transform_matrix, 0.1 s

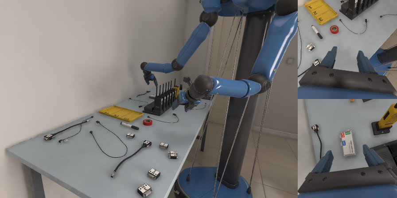R 138 -739 153, -56 -22 -80, -36 93 0, 88. L 454 -23 186, -18 -70 -69, -92 37 -13, 60. Base. Camera 1031 552 461, -53 -80 -28, -84 54 3
right matrix: -0.748 -0.359 -0.559 0.138 -0.286 0.933 -0.216 -0.739 0.600 -0.002 -0.800 0.153; gripper: 0.088
left matrix: -0.346 -0.921 -0.181 0.454 -0.611 0.367 -0.702 -0.023 0.713 -0.132 -0.689 0.186; gripper: 0.060
base: 0.000 0.000 0.000

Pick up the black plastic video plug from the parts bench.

right matrix: -0.747 -0.359 -0.559 0.138 -0.286 0.933 -0.217 -0.739 0.600 -0.002 -0.800 0.128
left matrix: -0.345 -0.921 -0.182 0.454 -0.611 0.368 -0.701 -0.023 0.713 -0.131 -0.689 0.161
